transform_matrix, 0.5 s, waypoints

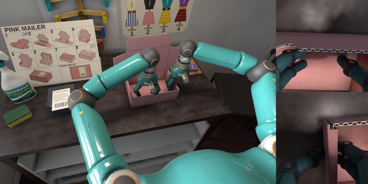R 528 -104 32, -1 4 -100, -1 100 4, 3, tips 0 -1 143, 12 19 145, -12 19 145. L 513 52 36, 6 0 -100, 0 100 0, 50, tips 0 34 146, 12 -33 146, -12 -33 146. Base. Camera 3 216 662, 64 -15 -75, -22 -98 1
right matrix: -1.000 -0.006 -0.005 0.528 -0.006 0.999 0.045 -0.104 0.005 0.045 -0.999 0.032; gripper: 0.003; thumb: 0.000 -0.001 0.143; index: 0.012 0.019 0.145; middle: -0.012 0.019 0.145
left matrix: -0.998 0.000 0.062 0.513 0.000 1.000 0.001 0.052 -0.062 0.001 -0.998 0.036; gripper: 0.050; thumb: 0.000 0.034 0.146; index: 0.012 -0.033 0.146; middle: -0.012 -0.033 0.146
base: 0.000 0.000 0.000

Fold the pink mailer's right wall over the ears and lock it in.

right matrix: -1.000 -0.005 -0.007 0.528 -0.006 0.999 0.043 -0.104 0.006 0.043 -0.999 0.030; gripper: 0.000; thumb: 0.000 0.018 0.131; index: 0.012 0.004 0.140; middle: -0.012 0.002 0.139
left matrix: -0.998 -0.009 0.062 0.513 -0.008 1.000 0.002 0.053 -0.062 0.001 -0.998 0.016; middle: -0.012 -0.032 0.147
